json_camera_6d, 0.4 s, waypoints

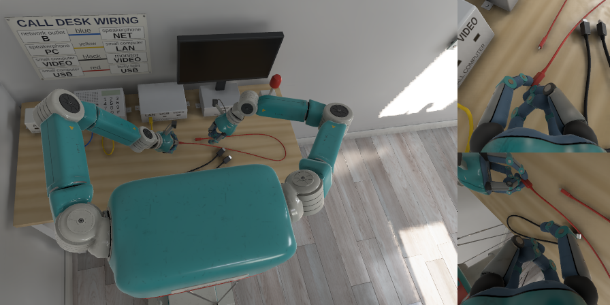R -66 -54 1206, -62 53 58, 78 39 49, 0, tips 0 13 105, 23 0 126, 0 -15 78, -12 0 125. L -213 -38 1273, 39 3 92, 92 2 -39, 0, tips 0 -13 105, 11 0 122, 0 15 78, -6 0 120. Base. Camera 1196, 15 -44 -89
{"right": {"position": [-0.066, -0.054, 1.206], "rotation": [-0.031, -0.756, 0.653, 0.784, 0.387, 0.485], "gripper": 0.000, "thumb": [0.000, 0.013, 0.105], "index": [0.023, 0.000, 0.126], "middle": [0.000, -0.015, 0.078], "ring": [-0.012, 0.000, 0.125]}, "left": {"position": [-0.213, -0.038, 1.273], "rotation": [0.026, -1.000, 0.017, 0.920, 0.018, -0.392], "gripper": 0.000, "thumb": [0.000, -0.013, 0.105], "index": [0.011, 0.000, 0.122], "middle": [0.000, 0.015, 0.078], "ring": [-0.006, 0.000, 0.120]}, "base": [0.000, 0.000, 0.000]}

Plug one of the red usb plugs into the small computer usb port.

{"right": {"position": [-0.066, -0.054, 1.206], "rotation": [-0.031, -0.757, 0.653, 0.784, 0.386, 0.486], "gripper": 0.000, "thumb": [0.000, 0.016, 0.102], "index": [0.023, 0.000, 0.126], "middle": [0.000, -0.017, 0.079], "ring": [-0.012, 0.000, 0.125]}, "left": {"position": [-0.209, -0.035, 1.257], "rotation": [0.060, -0.963, -0.264, 0.907, 0.163, -0.389], "gripper": 0.000, "thumb": [0.000, -0.016, 0.102], "index": [-0.010, 0.000, 0.108], "middle": [0.000, 0.017, 0.079], "ring": [0.010, 0.000, 0.110]}, "base": [0.001, 0.000, 0.000]}
